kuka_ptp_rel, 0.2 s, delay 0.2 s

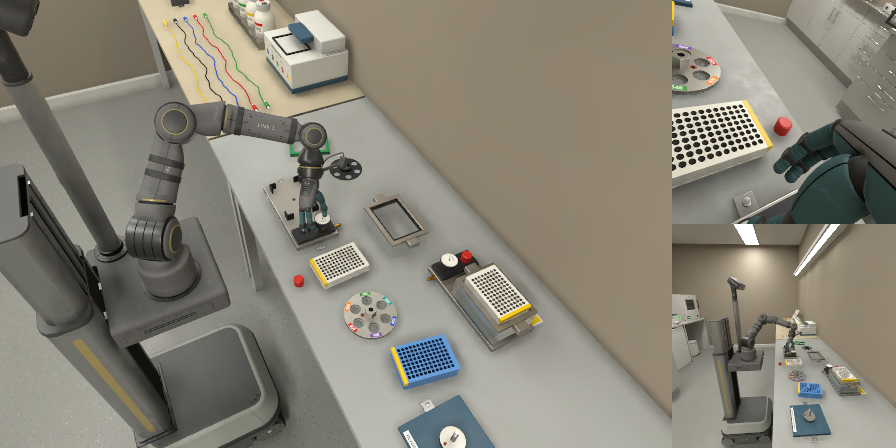R joints -57 44 -73 95 8 82 137, 445 -68 933, 24 -21 -95, -83 -55 -9, 41, tips 13 13 104, 18 65 105, 4 67 105. Torso joints 475. Base. Camera 117 -798 1820, 30 59 -75, 89 -45 1

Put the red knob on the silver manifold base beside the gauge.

PTP_REL {A1 -5.25, A2 5.28, A3 -4.27, A4 9.81, A5 -1.08, A6 -7.62, A7 3.29}
GRIP(45.6)
